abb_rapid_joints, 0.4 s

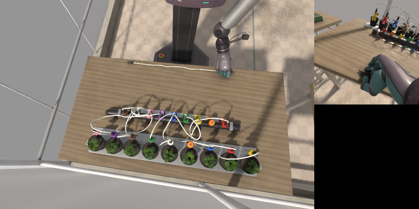R joints -75 77 -24 123 10 -49 75, 344 271 0, 0 38 -93, 100 -1 -1, 9, tips 18 29 106, 18 64 108, 6 43 74, -10 41 66, -21 39 60. Torso joints 799. Base. Camera 865 16 909, -30 -11 -95, -15 99 -7
MoveAbsJ [-75.2,77.1,-23.9,122.9,10.0,-48.6,75.5], vmax, fine, tool0;
g_MoveTo 9.4;
Set_thumb [17.8,29.5,106.1];
Set_index [17.5,64.4,107.7];
Set_middle [6.5,43.5,73.9];
Set_ring [-10.0,40.5,66.3];
Set_little [-21.2,39.1,59.9];
Set_torso [798.5];
Set_base [0.0,0.0,0.0];

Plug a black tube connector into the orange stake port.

MoveAbsJ [-75.2,78.2,-23.6,122.0,10.6,-48.7,75.4], vmax, fine, tool0;
g_MoveTo 8.1;
Set_thumb [17.8,32.0,106.5];
Set_index [18.1,62.1,107.9];
Set_middle [6.4,43.6,73.8];
Set_ring [-10.0,40.5,65.7];
Set_little [-21.6,38.9,59.3];
